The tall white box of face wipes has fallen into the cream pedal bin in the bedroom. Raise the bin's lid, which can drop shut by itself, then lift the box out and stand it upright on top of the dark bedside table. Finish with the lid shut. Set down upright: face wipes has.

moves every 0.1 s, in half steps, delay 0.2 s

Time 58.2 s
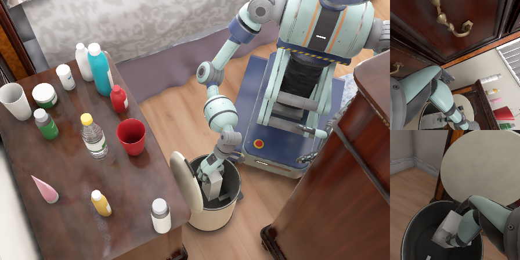C561 R525898416516598492411511456045t516517624i520576625m504577625r487576622e521860512 L600842424400493497499475597096t515512623i521394624m504394625r487393622e706874497

R502382501499500504500
R501382498t499522495e486462452
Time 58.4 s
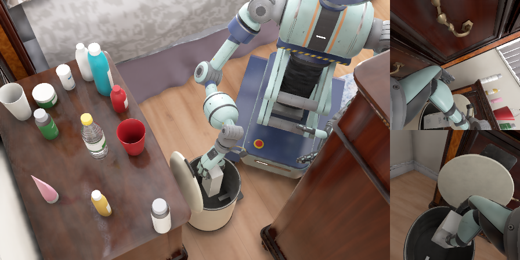C561 R525886416514599491411509456045t516517624i520576625m504577625r487576622e520857509 L600841424400493497499475597096t515512623i521394624m504394625r487393622e706874497

R501384492499498502500
R504386484500496500500
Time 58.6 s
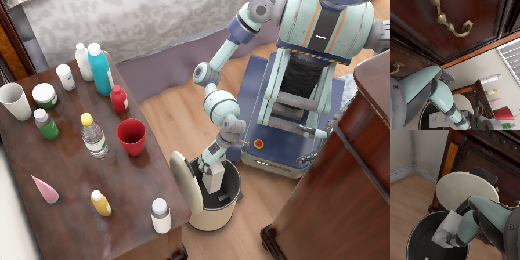C561 R525874416513599491411508456045t516517624i520576625m504577625r487576622e518854505 L600841424400493497499475597096t515512623i521394624m504394625r487393622e706874497

R506386477501494498500
R509388471503492499500e500438430
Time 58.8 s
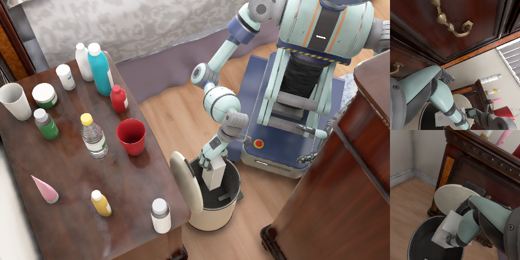C561 R525863415513599491411507455045t515516624i520576625m504577625r487576622e517850500 L600841424400493497499475597096t515512623i521394624m504394625r487393622e706874497

R506390466503492497500e482412434
R506394462504494495500e471394440
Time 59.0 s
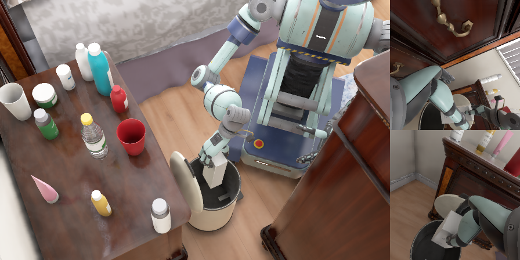C561 R526849411514599492412508453045t515516624i520576625m504577625r487576622e517844493 L600841424400493497499475597096t515512623i521394624m504394625r487393622e706874497

R500394455503496491500e479388441
R495398451506498489500e497396444
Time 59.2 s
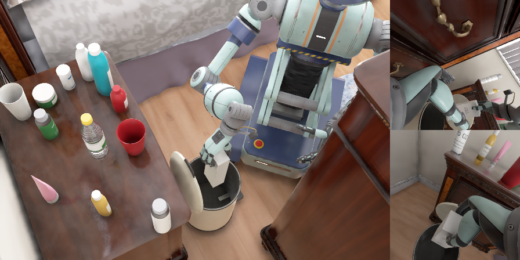C561 R527838407516599494414511451045t515516624i520576625m504577625r487576622e514833487 L600841424400493497499475597096t515512623i521394624m504394625r487393622e706874497

R492404446507498488500e504390448
R488414446507500488500e508388456
